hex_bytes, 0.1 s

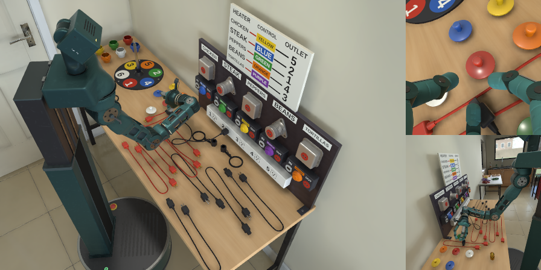R -167 1227 1384, -32 70 64, 77 58 -25, 40, tips 0 -29 153, 24 14 152, -24 14 153. Base. Camera 1308, 1 73 68, 100 -1 0

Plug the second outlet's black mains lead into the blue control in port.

7A48467C089B765908BAF800800800800800800800800800800800800
